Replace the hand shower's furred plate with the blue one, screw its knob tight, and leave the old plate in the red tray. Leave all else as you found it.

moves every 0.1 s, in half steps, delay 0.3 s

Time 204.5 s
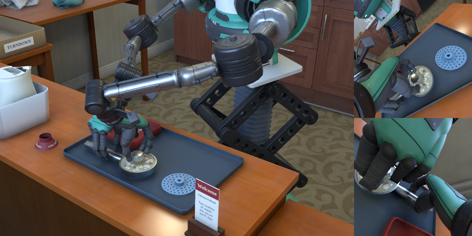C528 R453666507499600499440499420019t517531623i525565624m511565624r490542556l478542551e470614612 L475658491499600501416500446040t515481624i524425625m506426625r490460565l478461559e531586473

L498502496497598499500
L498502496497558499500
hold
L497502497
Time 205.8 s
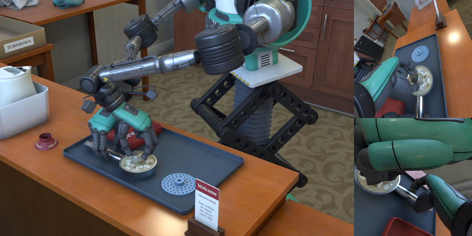C528 R453666507499600499440499420019t517531623i525565624m511565624r490542556l478542551e470614611 L475658491500600500401500513030t515476624i524430625m506430625r490460566l478461559e525583477

L497502497503388501500t500494499i500503499m500501499r500500499
L498500496501386502500t501488498i499506499m500504498r500500497l501499498e552506468
L498500496501386502500t501483496i498509498m499507497
L498500496503386501500t503484496r500500497l501499497
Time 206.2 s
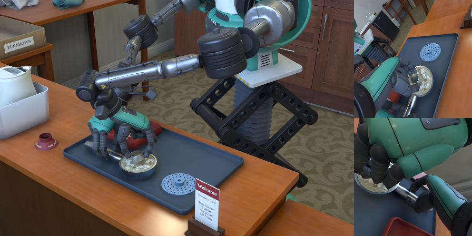C528 R453666507499600499440499420019t517531623i525565624m511565624r490542556l478542551e470614612 L475658490500600500409500459029t515477624i524431625m506434626r490460567l478461559e529586474

L498500496503384501500t503484496i499508498m499508497r500500497e591496463
L498500496501384502500r500500497l500500498
L501500497501384502500r500500497l500500498
L501500497501386502500i499508498r500500497l500500498
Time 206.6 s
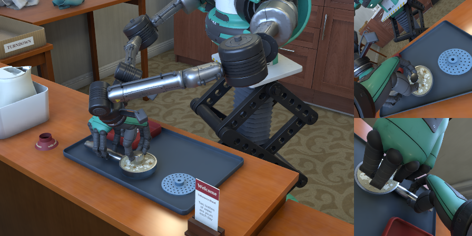C528 R453666507499600499440499420019t517531623i525565624m511565624r490542556l478542551e470614612 L475658490500600499466499406024t514473624i523433625m506435625r490460563l479460557e543586467

L501500497501386502500e598478486
L501500497501396502500t504485496r500499497l500499498
L501500497501408502500
L501500497501416502500
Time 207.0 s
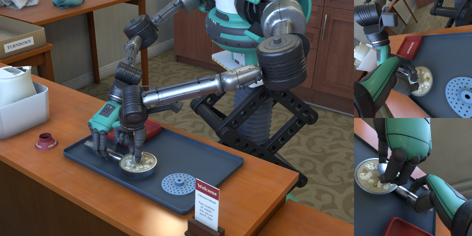C528 R453666507499600499440499420019t517531623i525565624m511565624r490542556l478542551e470614612 L475658490501600499543499410023t514473624i524433625m506435625r490460560l479460554e563584463

L500500500499422503500i499509498r499499498l500499498
L500500500499426503500
L500500500499430503500
L497500499501450502500
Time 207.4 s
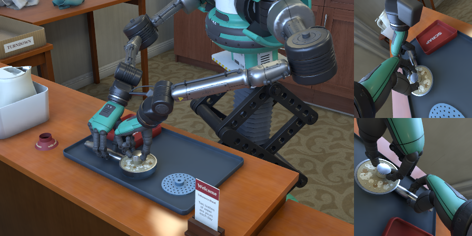C528 R453666507499600499440499420019t517531623i525565624m511565624r490542556l478542551e470614612 L476658490501600500589499454023t515472624i524433625m506435625r490459557l478459552e574582462

hold
hold
L497500499498500501500
hold
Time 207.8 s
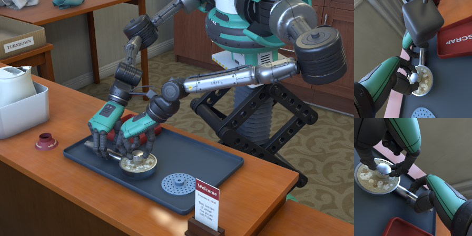C528 R453666507499600499440499420019t517531623i525565624m511565624r490542556l478542551e470614611 L476658490500600501600500493023t515472624i524433625m506435625r490458556l478458551e576582463

hold
hold
L497500499500508500500t501491498i499506499m500504499r500499500
L497500499500520500500t500499500i500501500m500501500r500499500
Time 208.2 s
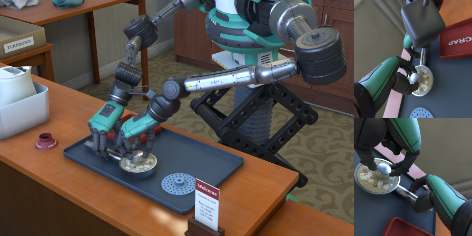C528 R453666507499600499440499420019t517531623i525565624m511565624r490542556l478542551e470614612 L476658490499600500600500493023t515472624i524433625m506435625r490458556l478458551e576582463

L498502501501542497500t500501500i500499500m500499500r500501500
L498502501501560497500t500501500i500499500m500498500r500501500
L497502499499572498500t500502500i500498500m500498500
L497500497500580500500t500502500i500497500m500498500
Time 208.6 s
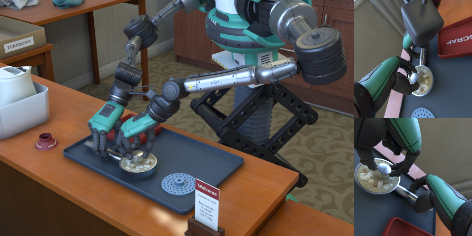C528 R453666507499600499440499420019t517531623i525565624m511565624r490542556l478542551e470614612 L476658490499600500599501484025t516473624i524432626m505435625r490458556l478458551e575582463

L497502499502586499500t499506500i500494500m500494500r500501502l500501502
L498500501503592501500i499495499m501493500r500501506l500501503
L496500502502602499500i499497500r500501505l501502506
L496500502500612500500l500501504e409512511
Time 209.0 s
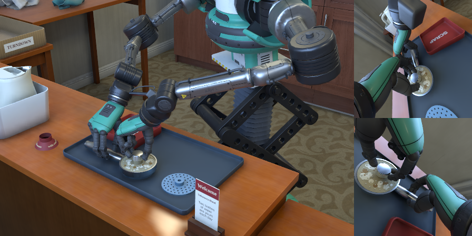C528 R453666507499600499440499420019t517531623i525565624m511565624r490542556l478542551e470614612 L476658489500600499579499439030t516476624i525429626m505432625r490459556l478458551e569583462

L496502502500616500500r500500502l500500503
L496500500500616500500r500500502l500500502e396506525
L497504499499614498500r500500502
L497502499497614499500r500500502
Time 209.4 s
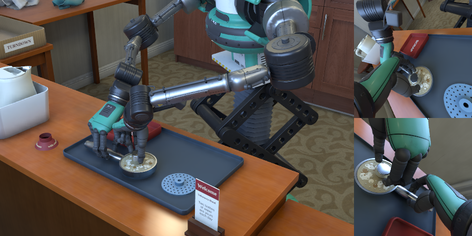C528 R453666507499600499440499420019t517531623i525565624m511565624r490542556l478542551e470614612 L475658490499600500509500400040t515480624i524425626m506425625r490460562l478460556e553586464

L497502499497616499500r500500502l501500501e416498538
L497502499497616499500r500500502
L499502498497616497500r500500502
L499502498497614499500l500501501e457486526
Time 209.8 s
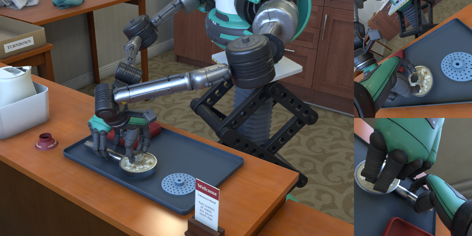C528 R453666507499600499440499420019t517531623i525565624m511565624r490542556l478542551e470614612 L475658490499600501435500424040t515481624i524425626m506425625r490460564l478460558e535587471

L499502498496614500500
L498500496496598500500
L497502499497558499500
L497502497
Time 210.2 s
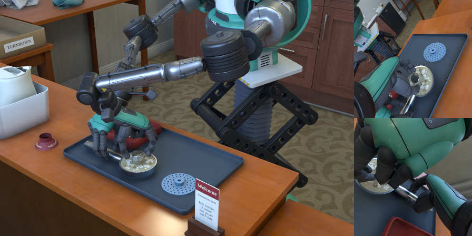C528 R453666507499600499440499420019t517531623i525565624m511565624r490542556l478542551e470614611 L475658491499600501401500483040t515481624i524425626m506425625r490460566l479461559e526584476

hold
L498502496500500500500
hold
Lt500499500i500503500m500502500
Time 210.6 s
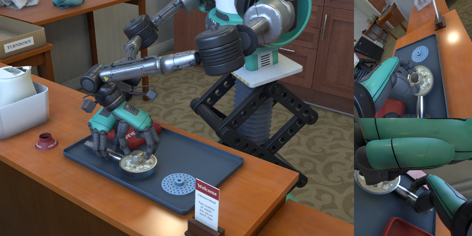C528 R453666507499600499440499420019t517531623i525565624m511565624r490542556l478542551e470614611 L475658491500600500402500519040t515481624i524425626m506425625r490460566l478461559e525583477

L497502499500498500500t500493500i500508500m500507500
L497502499500496500500t500492500i500508500m500508500
L497502499500492500500t501495499i500502499m500502499r500500499
L497502499500486500500t501490498i499505498m500504498r500500497l501499498
L499502498500454500500t501487497i499507498m500505498e501502497
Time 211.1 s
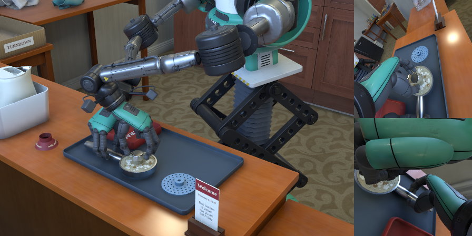C528 R453666507499600499440499420019t517531623i525565624m511565624r490542556l478542551e470614611 L476658490500600500402500518033t515477624i524430626m506429625r490460566l478461559e525583477

L499502498502418499500t501490498i499506499m500504499r500500497l501500497
L498500496502392499500t502490498i499506499r500500497l500500498
L498500496502386499500t503488497i499507498m500503499l500500498e539512478
L498500496500384500500t503486496m500504499r500500497l500500498
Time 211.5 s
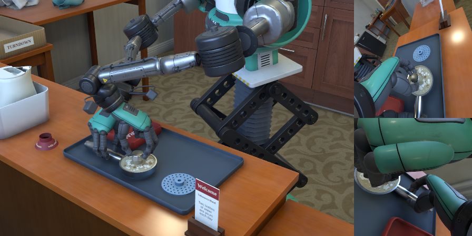C528 R453666507499600499440499420019t517531623i525565624m511565624r490542556l478542551e470614612 L475658491499600500401499487025t514473624i524433625m506434624r490460563l479460557e526584476

L498500496501386502500t503485496i499508498r500500497l501499498
L501502497503386501500t503485496i499509498m499506498l501499498e579500461
L501500497503384501500r500499497l500499498
L501500497503384501500
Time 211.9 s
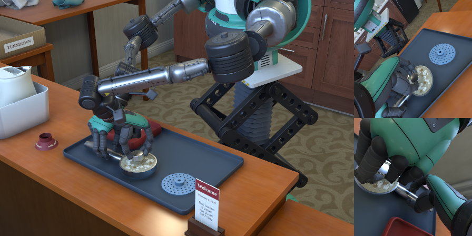C528 R453666507499600499440499420019t517531623i525565624m511565624r490542556l478542551e470614612 L475658490500600499440499420025t514473624i524433625m507433624r490460560l479460555e535587471

L501500497501384502500l500500498
L501500497501384502500e604482479
L499500498501386502500r500499499l500499499
L499502498501396502500
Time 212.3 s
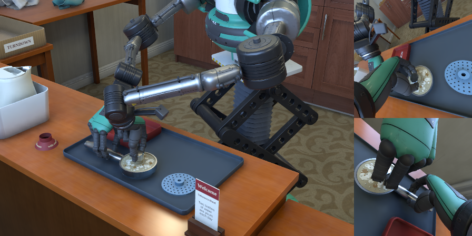C528 R453666507499600499440499420019t517531623i525565624m511565624r490542556l478542551e470614612 L475658490500600499505499400024t514473624i524433625m506434624r490459557l478459553e554586464

L501502497501408502500
L501502497501416502500r499498499
L499502498501420502500
L500502500500424500500
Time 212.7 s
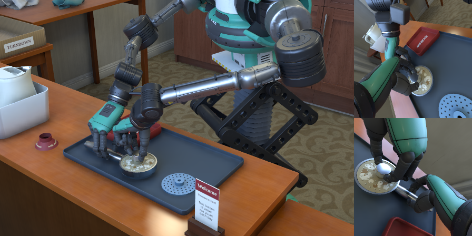C528 R453666507499600499440499420019t517531623i525565624m511565624r490542556l478542551e470614612 L476658490500600499572499431024t514472624i524433625m506434624r490459557l478458551e570583462

L500500500500428500500
L497500499501450502500
hold
Lt503488497i499508498m501504499
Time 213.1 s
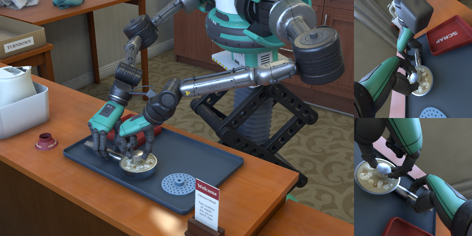C528 R453666507499600499440499420019t517531623i525565624m511565624r490542556l478542551e470614611 L476658490501600500599499484024t514472623i524433625m505434624r490457556l478458551e576582463

Lt502491498i499506498m501503499l500500499
hold
L497500499500504500500t501495499i499504499m500502499
L497500499500510500500t500499500i500501500m499500500l500500501
L497502499500526500500t500501500i500499500m499499500
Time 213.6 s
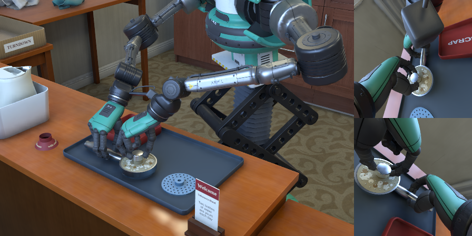C528 R453666507499600499440499420019t517531623i525565624m511565624r490542556l478542551e470614612 L476658490500600500600500493024t515473624i524433625m506434624r490457556l478458551e576582463

L497502499501550497500t500501500i500498500m500498500
L497502499501566497500t500501500i500498500m500498500
L497502499500576500500t500502500i500497500m500497500
L497502499500582500500t500505500i500496500m500495500r500501502l501502502
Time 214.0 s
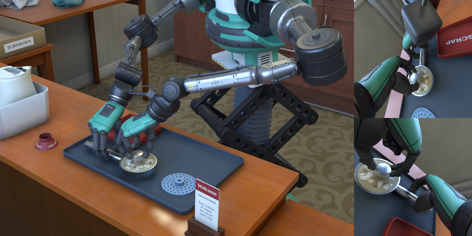C528 R453666507499600499440499420019t517531623i525565624m511565624r490542556l478542551e470614612 L476658490500600500598500481027t515474624i524432625m506433624r489457556l477458551e575582463

L497500499502588499500t500505500r500502506l501501503
L496500500502596499500t500504500m501496501r500501504l501502505e432508502
L496502502500606500500i500499500r500502506l501501503
L494500502500614500500r500501505l500500502
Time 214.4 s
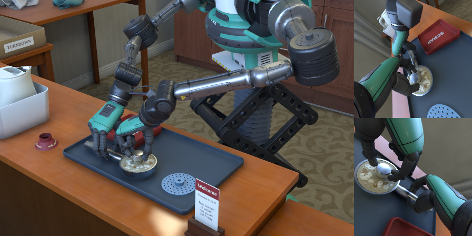C528 R453666507499600499440499420019t517531623i525565624m511565624r490542556l478542551e470614612 L476658490500600499575499434034t515477624i524428625m506429624r490458557l478459552e568583462

L496502502500616500500t500501500l500500502e399512522
L497502499499616498500
L497500499499614498500r500500501
L498502501499614498500l501500501e409502537
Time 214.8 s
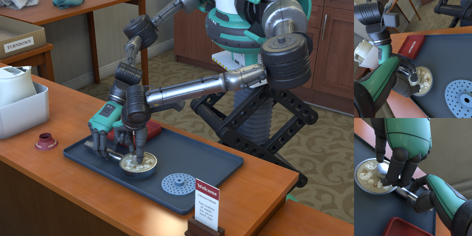C528 R453666507499600499440499420019t517531623i525565624m511565624r490542556l478542551e470614612 L475658490499600500511500401039t515480624i524426625m507426625r490460564l478460556e551586465

L498504501497616499500l501500501
L499502498497616499500
L499502498497616497500l500500501e452488530
L498502496497614499500
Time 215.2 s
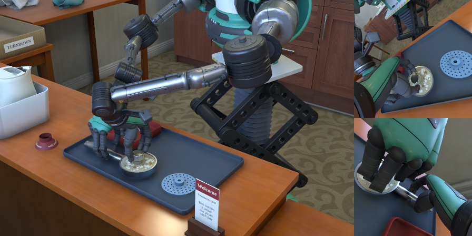C528 R453666507499600499440499420019t517531623i525565624m511565624r490542556l478542551e470614611 L475658491499600501437500422039t515480624i524426625m507426625r490460566l478460558e533586472

L498502496496614500500e476478514
L499502498497584499500l501501501
L497502499497542499500
hold
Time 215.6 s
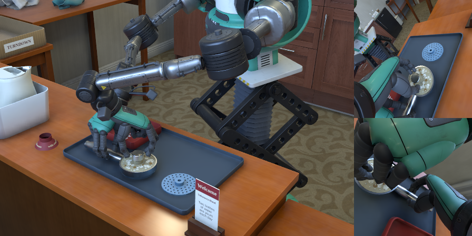C528 R453666507499600499440499420019t517531623i525565624m511565624r490542556l478542551e470614611 L476658491499600501400499501039t515480624i524426625m507426625r490460566l478460559e526584476

hold
hold
hold
hold
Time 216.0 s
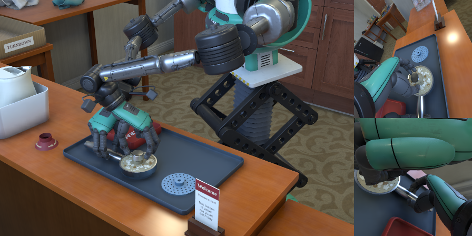C528 R453666507499600499440499420019t517531623i525565624m511565624r490542556l478542551e470614611 L476658491500600500402500519039t515480624i524426625m507426625r490460566l479461560e525583477

hold
L498504496
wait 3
L499500498500498500500t500497500i500504500m500504500
L499500498500494500500t500491500i500509500m500510500
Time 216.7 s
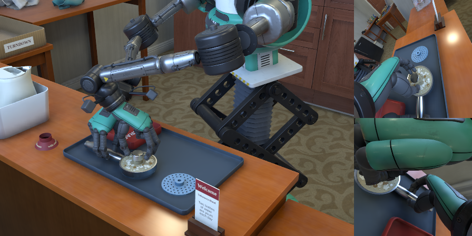C528 R453666507499600499440499420019t517531623i525565624m511565624r490542556l478542551e470614611 L476658490500600500402500519039t515480624i524426625m507426625r490460566l479461560e525583477

L497502499500490500500t501498500i500501500m500501500
L497502499500482500500t501492499i499503499m500503499r500500499l500500498
L497502499500448500500t500502500i500503500m500504500r500500501l500499500
L497502497503412501500t500498500i500503500m500504500r501500500e516512491
L498502496503390501500t501492498i499505499m499505498r500499498l500500499
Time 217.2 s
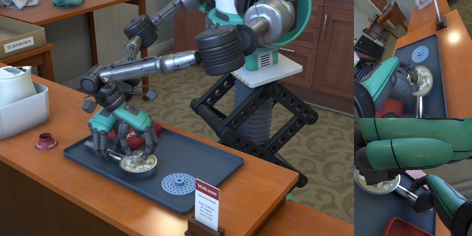C528 R453666507499600499440499420019t517531623i525565624m511565624r490542556l478542551e470614611 L476658491500600499401500512030t515476624i524430625m507430625r490460566l479461559e525583477

L497500497503386501500t502484496i499507498m499506497r500500497l501500497
L498502496502384499500m499507497r500500497e550508469
L498500496502384499500t502485496i499508498m500507498r500500497l501499497
L498500496500386500500r500500497
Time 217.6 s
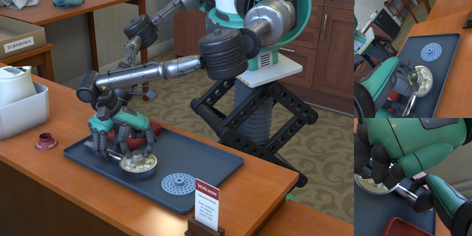C528 R453666507499600499440499420019t517531623i525565624m511565624r490542556l478542551e470614612 L476658490499600500411499455026t514475624i524433625m506434625r490459565l479461559e530587474

L498500496501386502500i498509498r500500497l500500498e591496463
L500500496501386502500r500500497l500500498
L500500496501384502500
L501502497501384502500r500499497l500499498
